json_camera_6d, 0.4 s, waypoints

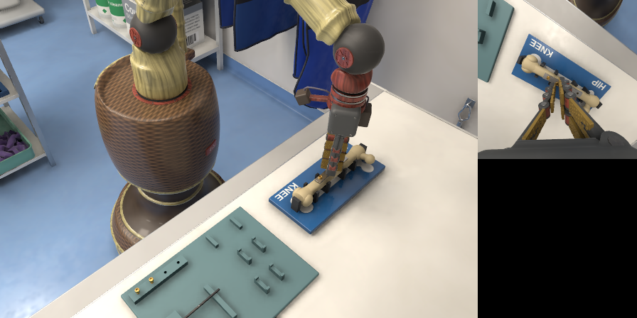R 197 14 894, 0 71 71, 22 -69 69, 7. Base. Camera 730, 0 -70 -72
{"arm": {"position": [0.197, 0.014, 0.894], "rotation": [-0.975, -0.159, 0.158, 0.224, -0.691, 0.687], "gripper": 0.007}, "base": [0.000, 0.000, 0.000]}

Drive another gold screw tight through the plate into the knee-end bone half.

{"arm": {"position": [0.195, 0.017, 0.892], "rotation": [-0.552, -0.594, 0.585, 0.834, -0.389, 0.391], "gripper": 0.017}, "base": [0.000, 0.000, 0.000]}
